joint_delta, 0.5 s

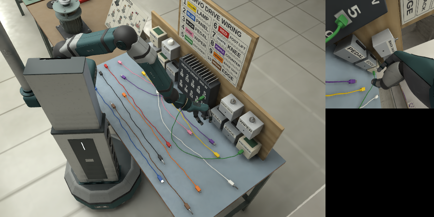R joints 108 57 96 -33 -25, -150 -651 958, -37 -32 -87, 5 -94 33, 14, tips 15 26 124, 15 68 125, 6 43 74. Torso joints 766. Base. Camera -945 -398 2158, 59 -3 -80, -4 -100 0

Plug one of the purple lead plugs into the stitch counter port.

R480636385470099501t500501500i500500500m500500500 B500500500
